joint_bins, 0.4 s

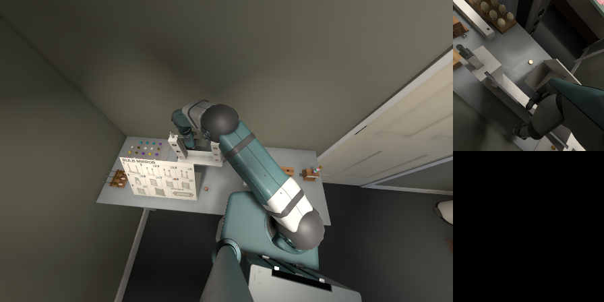R joints -55 60 74 46 -133, 433 477 264, 60 8 -80, -79 -11 -60, 22, tips 17 14 125, 19 58 110, 6 43 68. Torso joints 875. Base. Head 12 62. Camera 3 187 1028, 46 10 -88, 22 -98 0

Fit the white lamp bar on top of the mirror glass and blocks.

127 124 132 128 129 55 127 129 128 128 128 128 128 128 128 128 128 128 128 128 128
